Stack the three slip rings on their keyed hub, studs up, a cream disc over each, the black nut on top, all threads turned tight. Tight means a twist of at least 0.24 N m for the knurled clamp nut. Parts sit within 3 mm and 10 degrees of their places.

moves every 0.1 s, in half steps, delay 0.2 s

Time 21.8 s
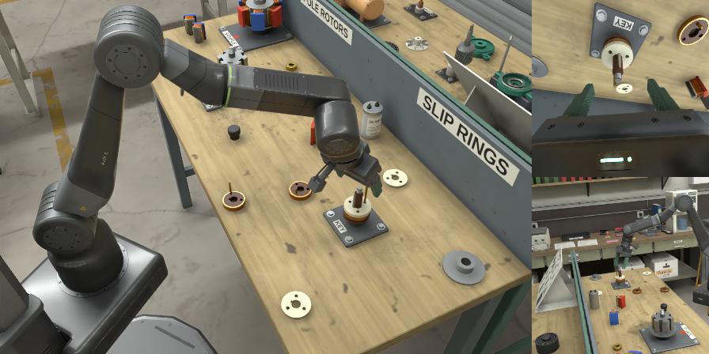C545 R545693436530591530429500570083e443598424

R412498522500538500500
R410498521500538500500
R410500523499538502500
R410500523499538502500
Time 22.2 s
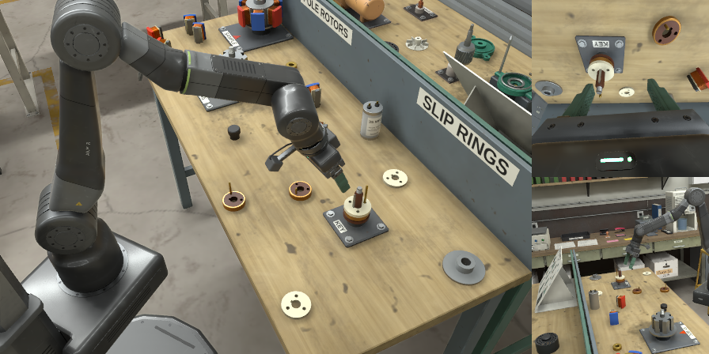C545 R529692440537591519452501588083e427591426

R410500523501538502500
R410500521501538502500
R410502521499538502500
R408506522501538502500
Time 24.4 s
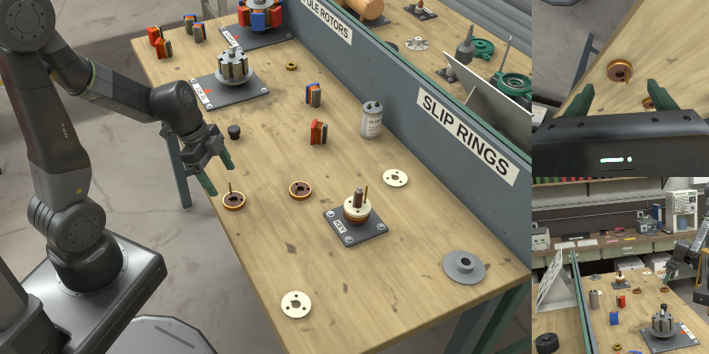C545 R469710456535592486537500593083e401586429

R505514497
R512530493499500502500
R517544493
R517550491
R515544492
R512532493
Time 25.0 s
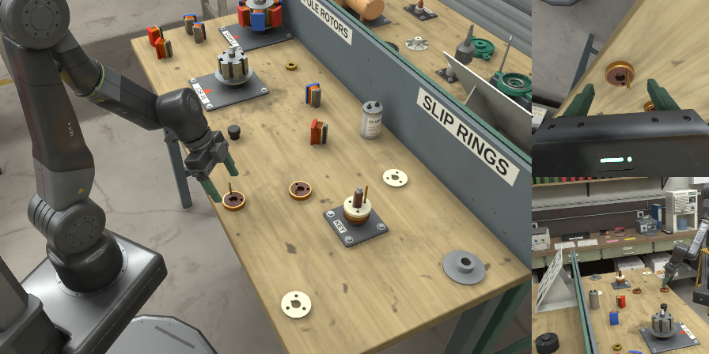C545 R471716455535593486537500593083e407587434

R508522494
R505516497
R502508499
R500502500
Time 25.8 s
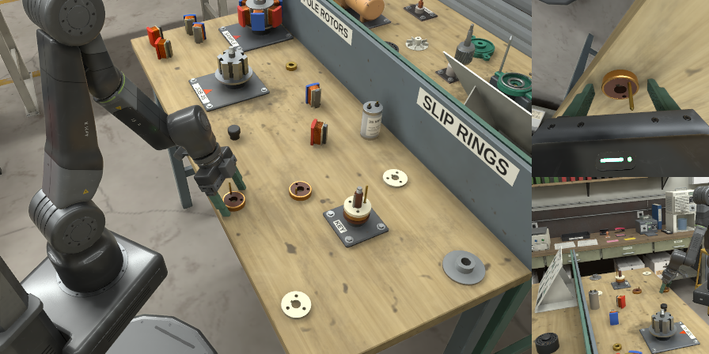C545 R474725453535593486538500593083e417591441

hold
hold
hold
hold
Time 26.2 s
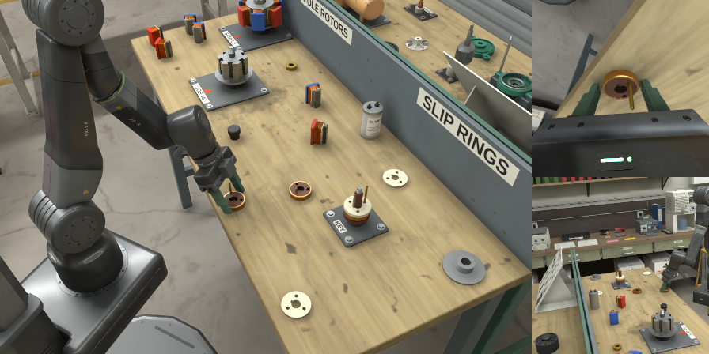C545 R474725453535593486538500593056e416590441

R500500500500500500493
R500500500500500500504
hold
hold
R498500499
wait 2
R500474500
R504446499500498500500
R519424493500496500500
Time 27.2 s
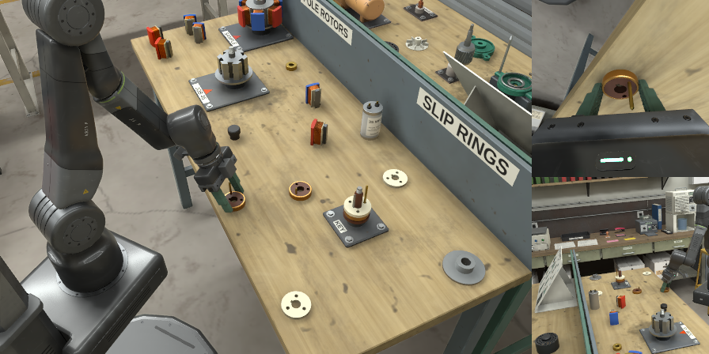C545 R474724453534593485538501593056e416590441

R539414489500492500500
R555416485500488500500
R566424482498486499500
R574432483499484498500
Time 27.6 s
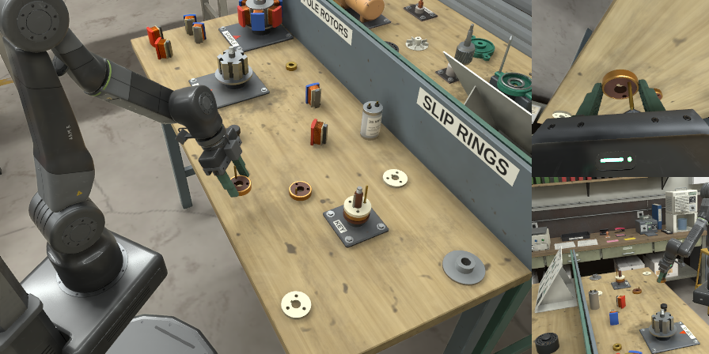C545 R481707452535593488533500594056e406587431

R579438482501482498500
R585454480500482500500
R592472478498480499500
R597488477498478499500
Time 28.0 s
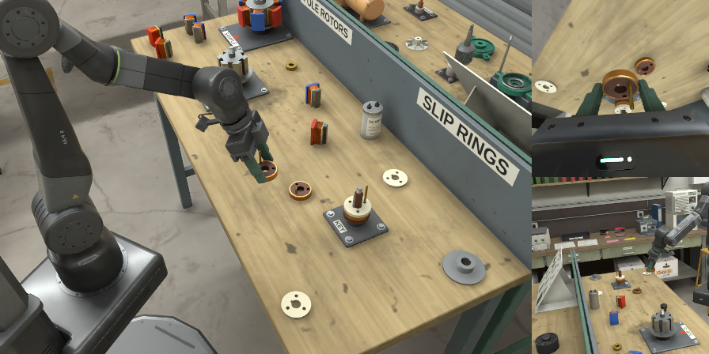C545 R497693447536593493521499598056e405586426

R597496475499478498500
R597498475501478498500
R597498475500478500500
R597498475498478499500
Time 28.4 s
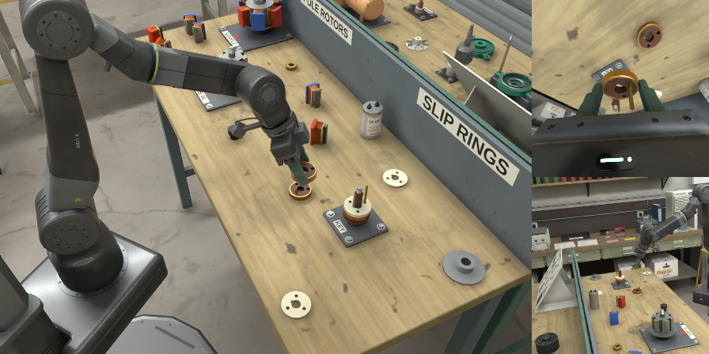C545 R519691442537593498505500600056e418589428

R593498476499480498500
R577496481501484498500
R558496486501486498500
R531496493
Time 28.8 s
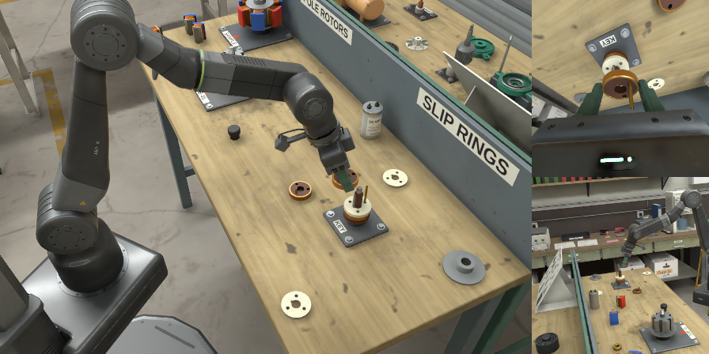C545 R541691436537593504489500599056e434595429

hold
hold
R496498499500500500500
hold
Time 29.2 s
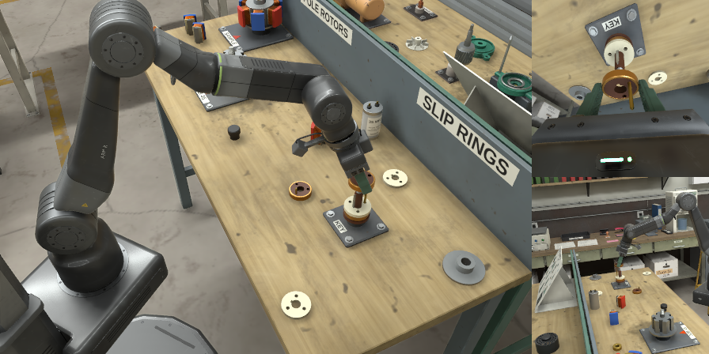C545 R547691435537593506484500599056e441598429

R496500499
R496508501
R496518501
R496524499
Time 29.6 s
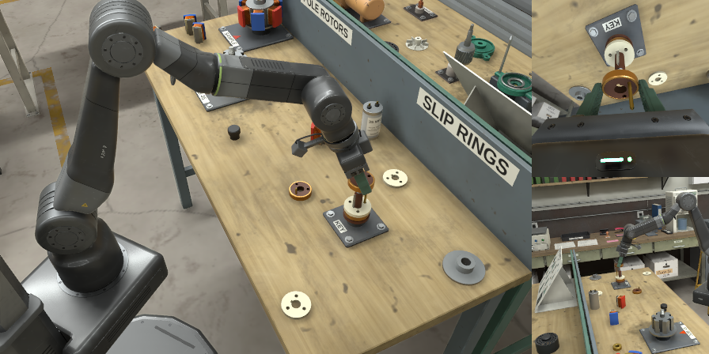C545 R547691435537593506484500599056e441598429

R496524499500500500500
R496524499
R498524499
R498524499
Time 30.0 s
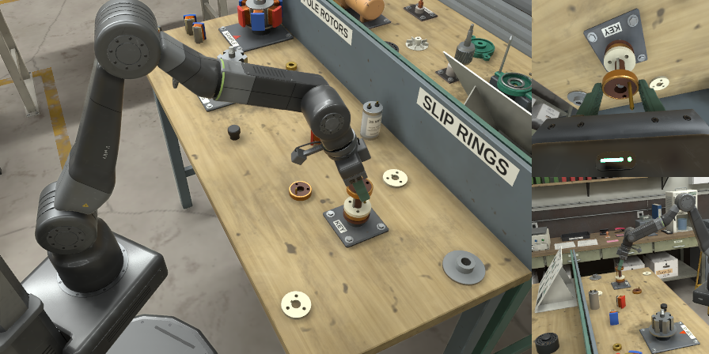C545 R546697435537593506484500599056e443599429

R498526499
R498532499
R496534499
R496528499
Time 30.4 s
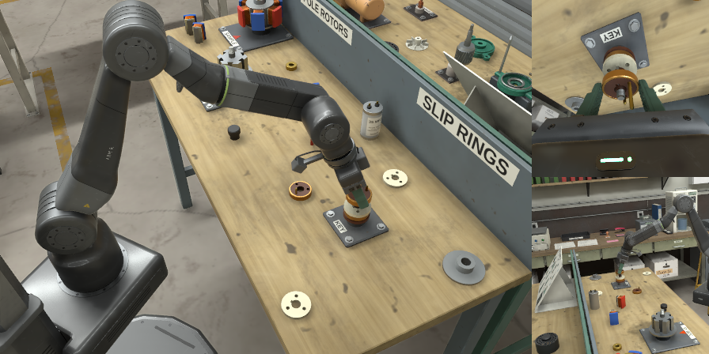C545 R546703435537593506484500599056e445600430

R498518499
R498508499
hold
hold
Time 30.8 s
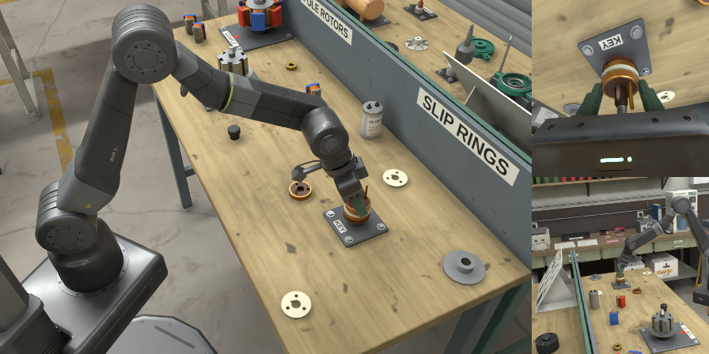C545 R546709435537593506484500599056e448602430

R498500499500500500523
hold
hold
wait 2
R496498501
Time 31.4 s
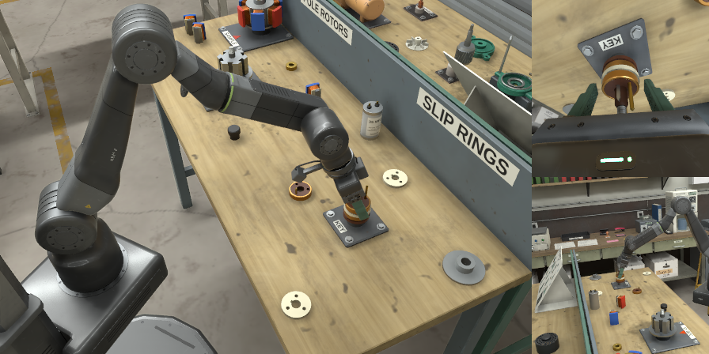C545 R547709435537593506484500599079e448602430

R496484501
R496462499
R487438496500504500500
R472422489500512500500
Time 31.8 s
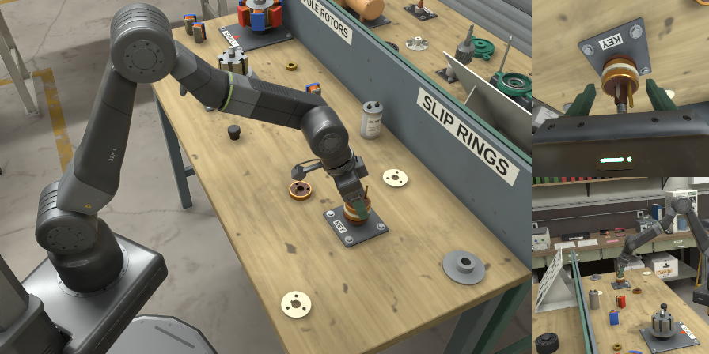C545 R546707435537593506484500599079e448602430

R451424481500522500500
R435444474500530500500
R428468470501532498500
R427486465501534498500
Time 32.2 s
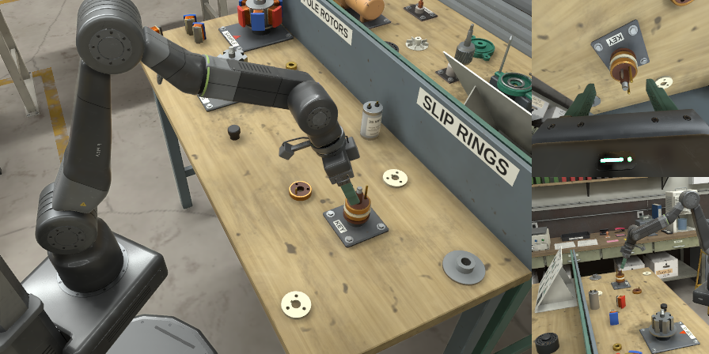C545 R539692432537593501496500600079e437596428

R432496461500534500500
R438500456500534500500
R444500452498534499508
R449498447498534499500
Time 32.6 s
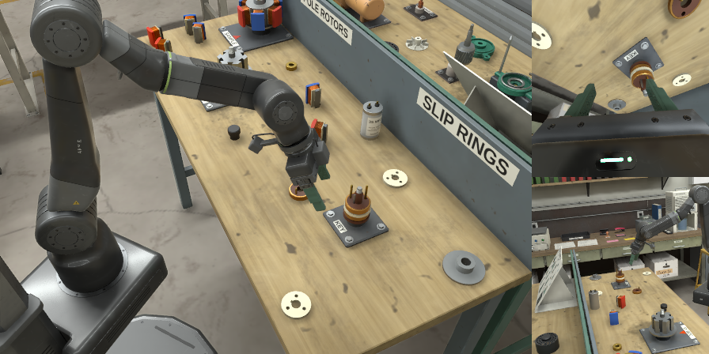C545 R524689424537592492522500598079e423590425

R455508441500534500500
R461520436500534500500
R468536432498534499500
R473552429498534499500
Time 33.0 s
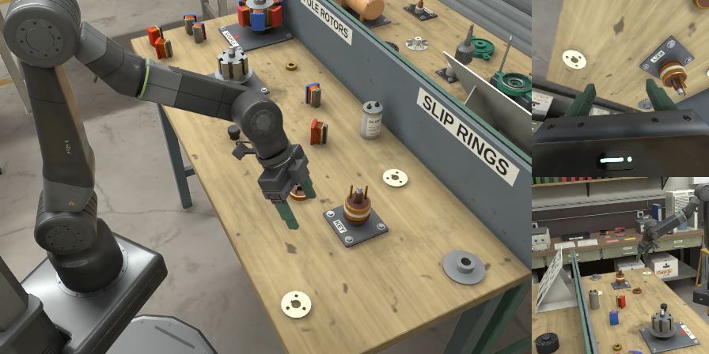C545 R513691411534592482547500588086e415588422

R478562427498534499500
R483564426498532499500
R487558433498528499500
R489546447501522498500
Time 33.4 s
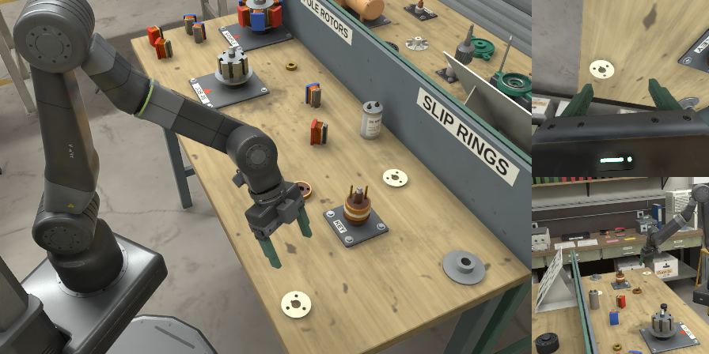C545 R508703395529592473568500573087e420589420

R492528464501514498500
R494510486498506499500
hold
hold
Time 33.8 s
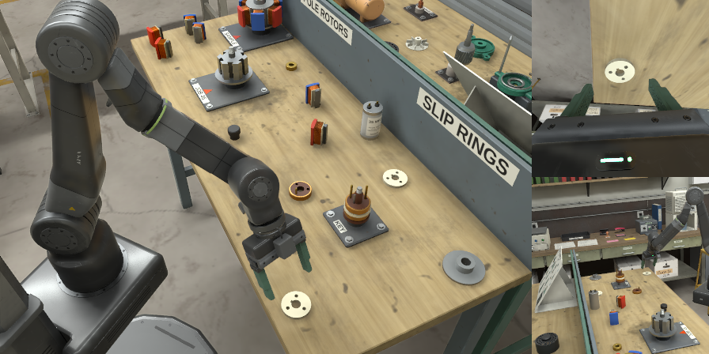C545 R506712385525592470578499563087e429592417

R500498500500500500500
hold
hold
R504520495
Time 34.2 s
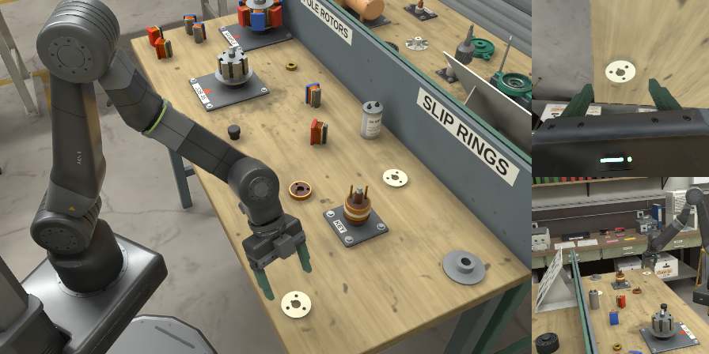C545 R506711385525592469578500563087e429592417

R510542486
R513550483
R513546485
R508536488
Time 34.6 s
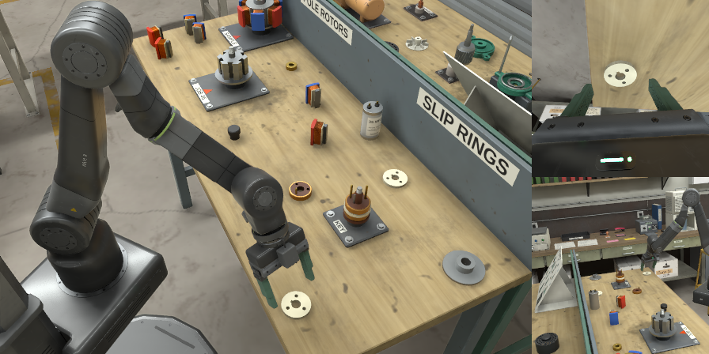C545 R508718383525592469578500563087e434594416

R505524491
R501510496
R500502500
hold
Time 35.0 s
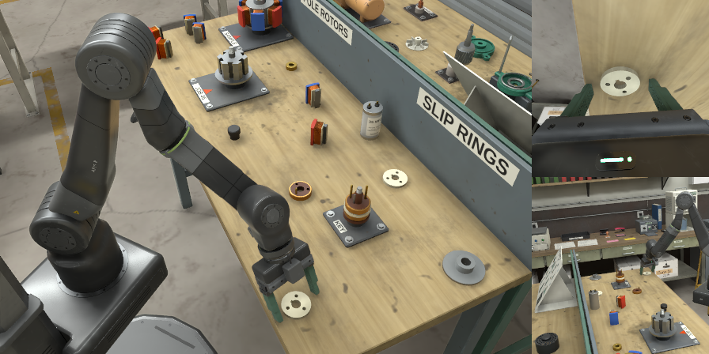C545 R510725380525592469578500562087e442598414

R498500501500500500467
hold
hold
hold
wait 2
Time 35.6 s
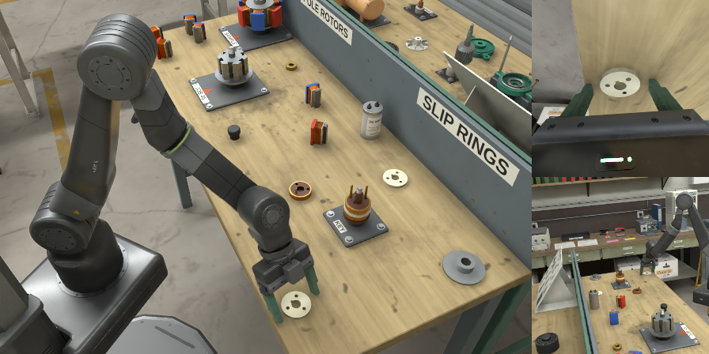C545 R510725380525592469578500563079e443598414

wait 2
R500498500498500499493
R500498500498500499504
R498498501
hold
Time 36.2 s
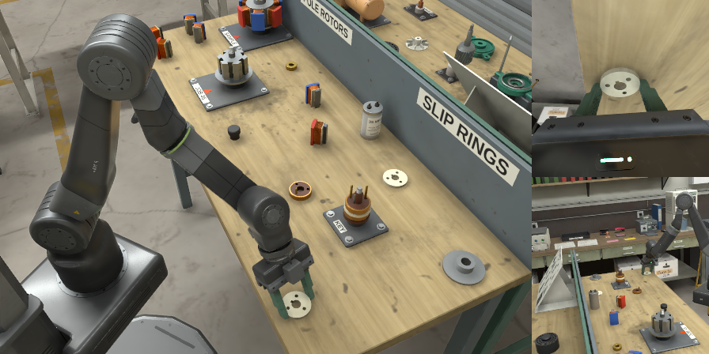C545 R510725380525592469578500563059e443598414

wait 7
R498498501
hold
hold
hold
R498472501
R501442504500498500500
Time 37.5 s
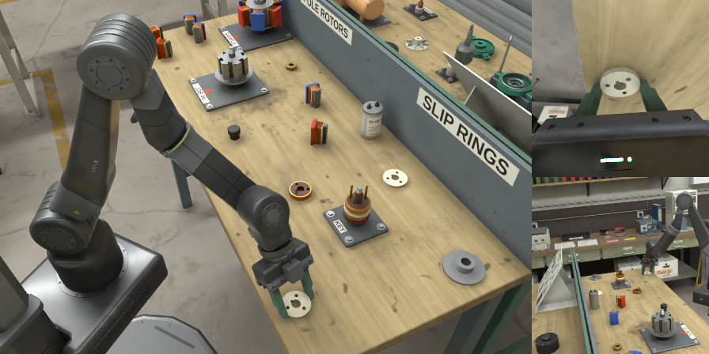C545 R510725380525591468578500563059e443598414

R511418518500490500500
R523410534500482500500
R533412550500476500500
R538418560500470500500
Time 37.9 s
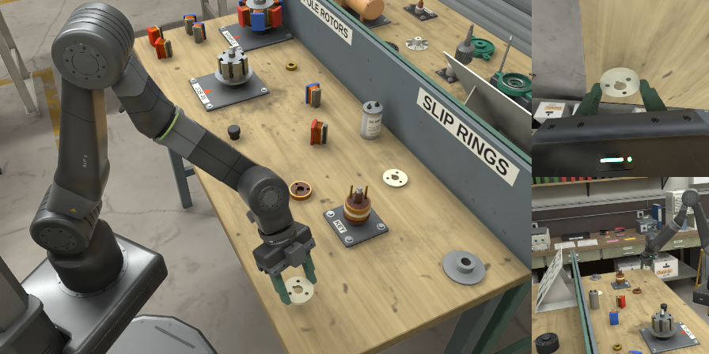C545 R512711383527591470575500567059e434594416

R543428565500466500500
R544440568502464501500
R546462568502464501500
R546482570500462500500
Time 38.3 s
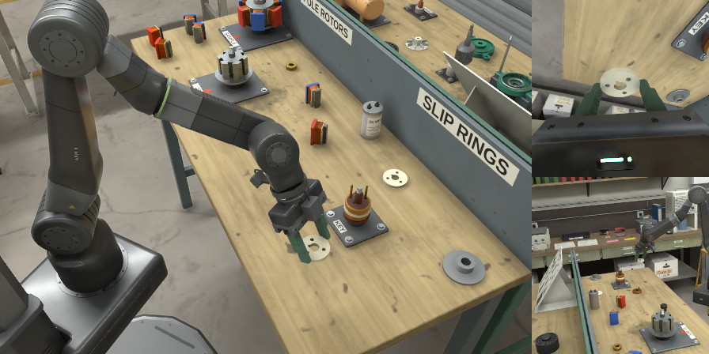C545 R521694396533592477557500582059e425590419

R546494570501462498500
R546498570501464498500
R544500570500464500500
R543500571500462500500
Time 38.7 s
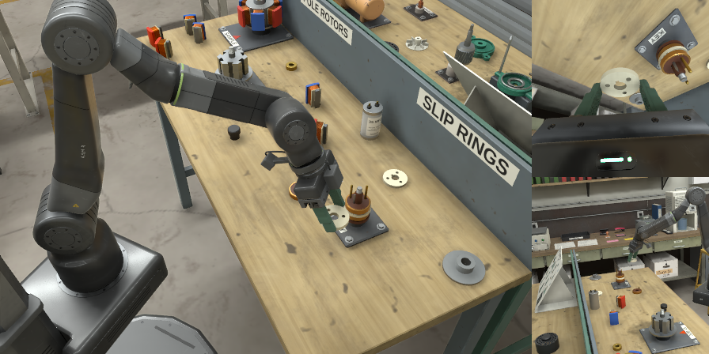C545 R531691411538592487531500595059e428591422

R543498571501462498500
R542498569501464498500
R535498557502470501500
R527498544502476501500
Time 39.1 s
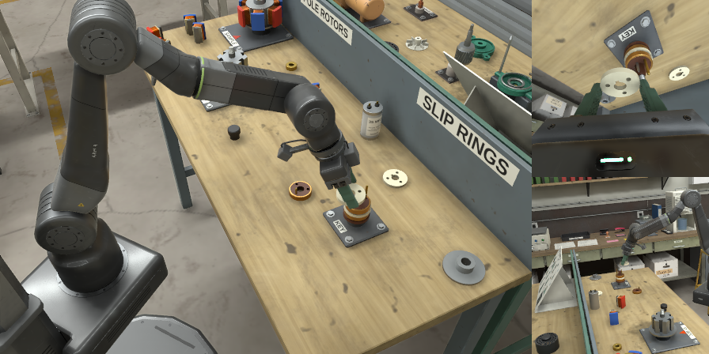C545 R542691427540592498503501600059e435594426

R514498523
R502498507501496498500
hold
hold
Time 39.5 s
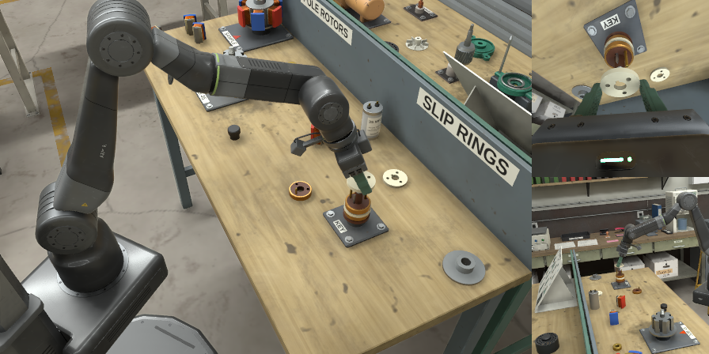C545 R547691435540592505489500599059e440597429

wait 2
R496504499
R496512499499500502500
R498520499
R498526499
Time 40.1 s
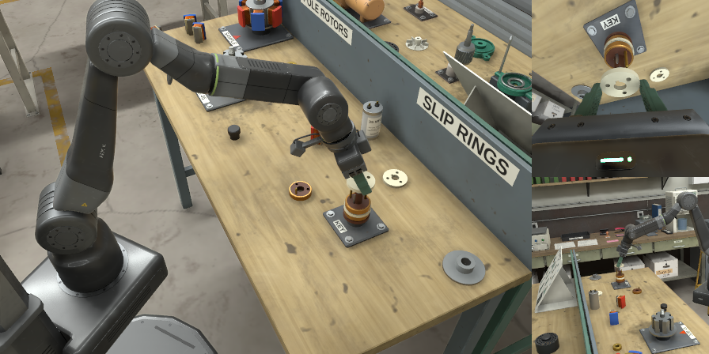C545 R547691435540591505488500599059e440597429

R496526501
R498524501
R498524499
R498524499
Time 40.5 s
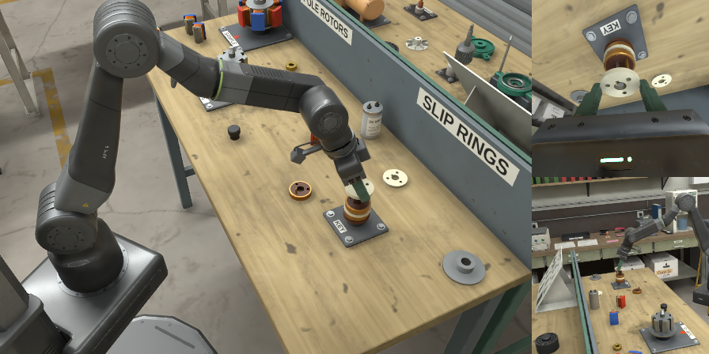C545 R547697435539592505488500599059e442599429

R498524499
R496522499
R496516499
R496512499
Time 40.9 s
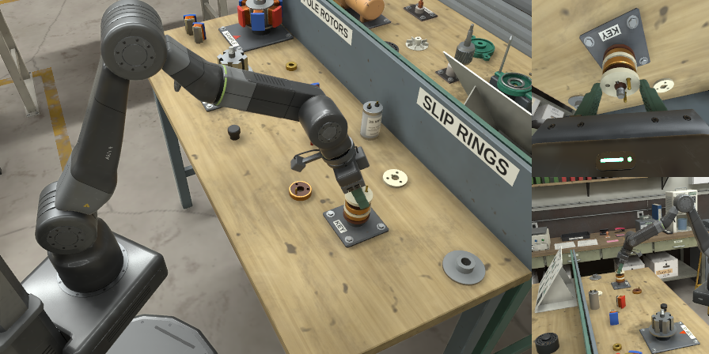C545 R547703435539592505488500599059e445600430

R498506499
hold
R498500499
hold
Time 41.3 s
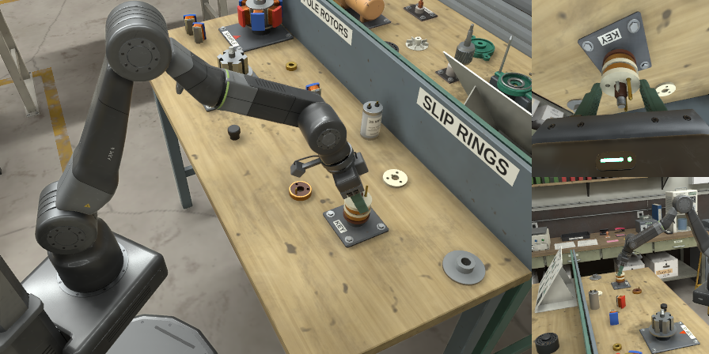C545 R547706435539592505488500599059e446601430

R498500499499500502524
hold
hold
hold
hold
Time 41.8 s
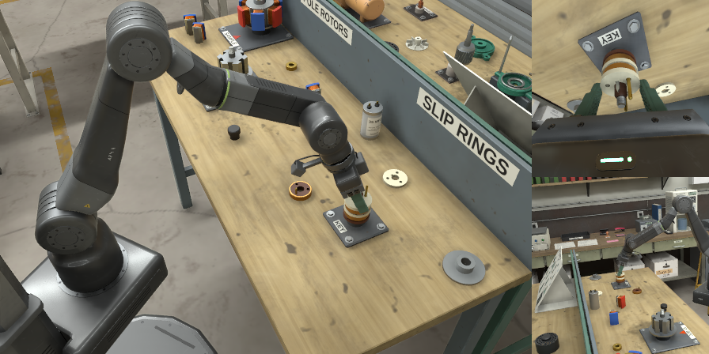C545 R547706435539592505488500599059e447601430

hold
R496492501
R496470501
R491446503501502498500
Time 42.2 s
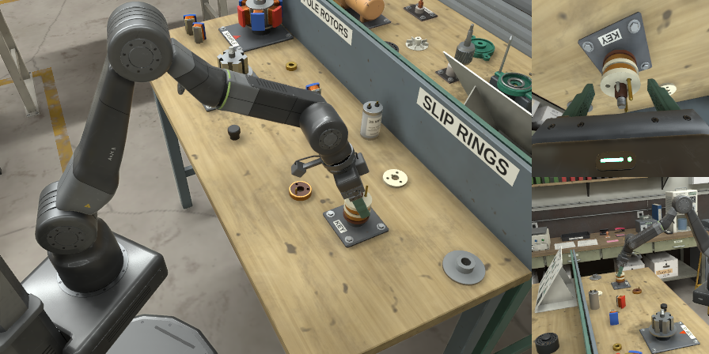C545 R547706435539592505488500599083e447601430

R469436520501506498500
R442442539500512500500
R423468554498516499500
R416498558498518499500
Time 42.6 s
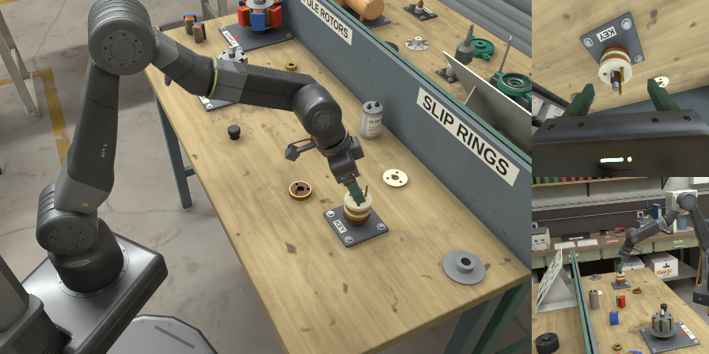C545 R542695438539592504492500600083e440597430

R418526557500518500500
R424546552502516499500
R427558549501514498500
R429562548500514500500
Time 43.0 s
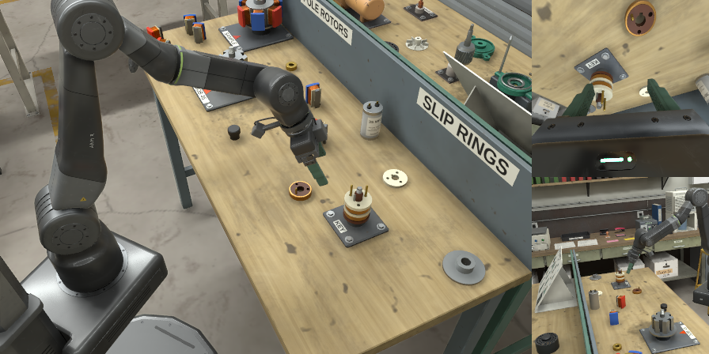C545 R525697450540592497505501600083e428592433

R442556541502512501500
R455542530502510501500
R475522515
hold
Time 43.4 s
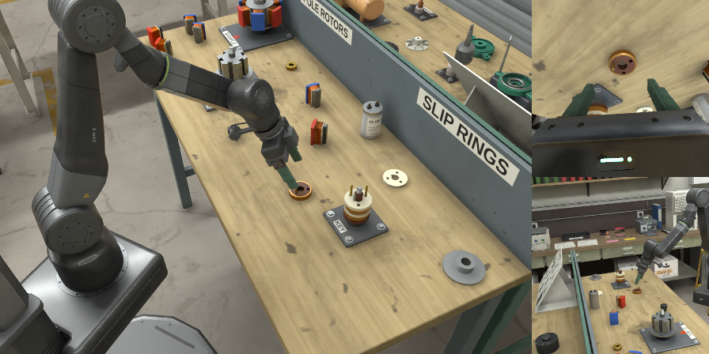C545 R511709460540591494515500599083e426593439

R498500499500500500500
hold
hold
R507520496
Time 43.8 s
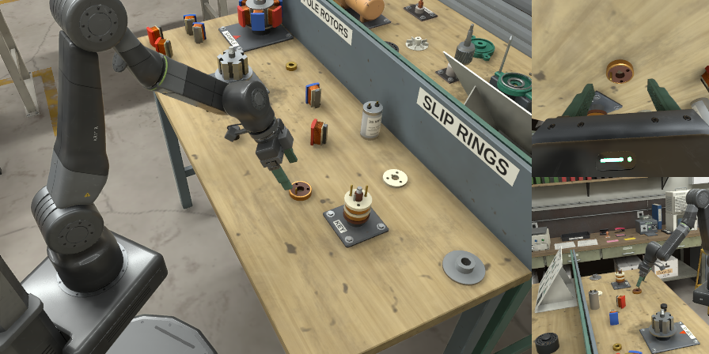C545 R510711462540591493516500599083e426593441

R516542494
R523550494
R520546496
R514536496
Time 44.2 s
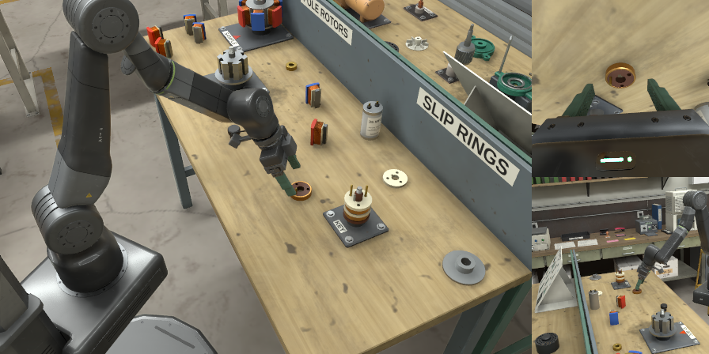C545 R512717461540592493516500599083e430595443

R509524498
R502510499
hold
R498498499
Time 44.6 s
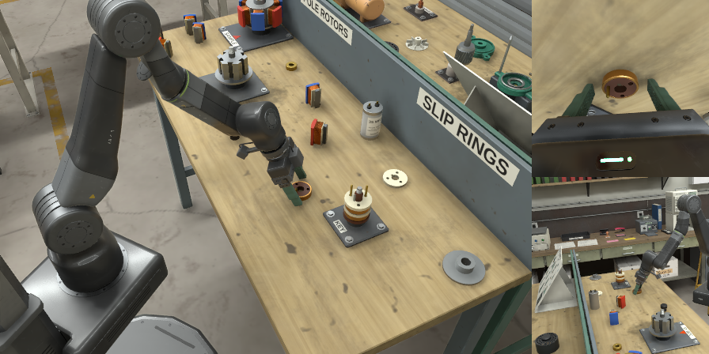C545 R516725460540592493516500599083e438600446

R498498499500500500466
hold
hold
hold
hold
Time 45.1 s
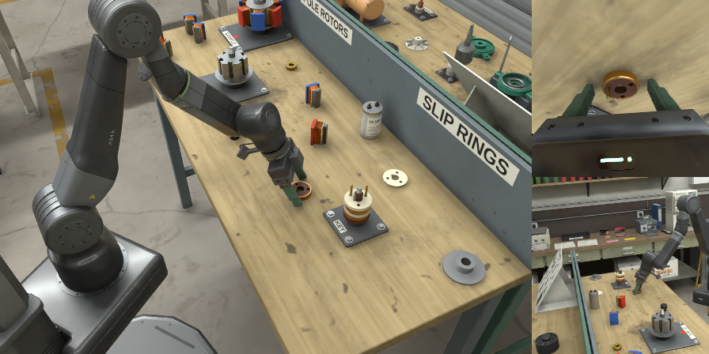C545 R516725460540592493516500599080e438600446

hold
hold
R498498499501500498493
R498498499500500500504
hold
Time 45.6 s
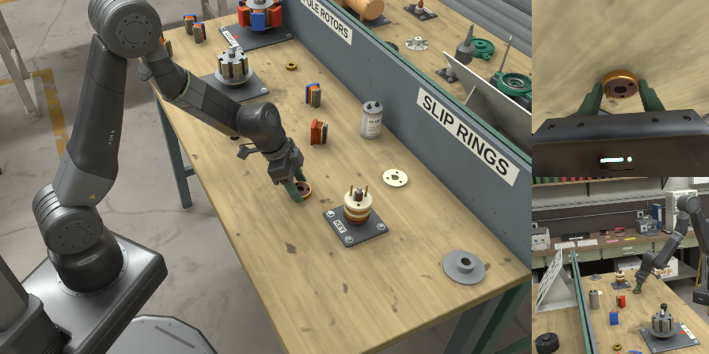C545 R516725460540592493516500599056e438600446

hold
hold
hold
R498470499
R501440498
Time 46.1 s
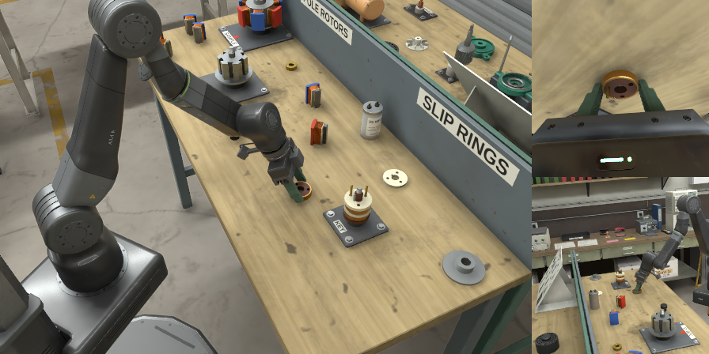C545 R516725460540592493516500599056e438600446

R509418490501494498500
R520408481501486498500
R537408467500480500500
R551418457500476500500
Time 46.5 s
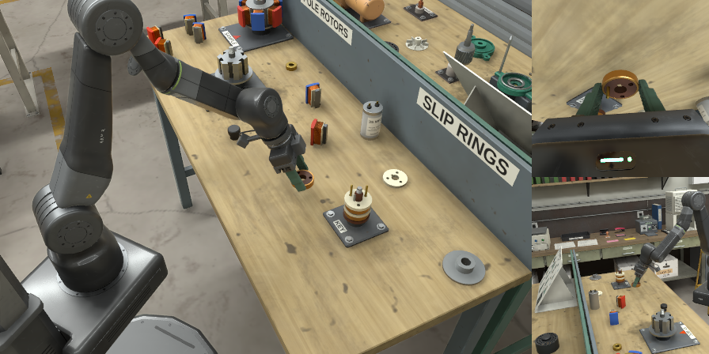C545 R517711459540591495513500599056e432596442

R561430451500472500500
R566440447500470500500
R570462440498468499500
R573482438498466499500
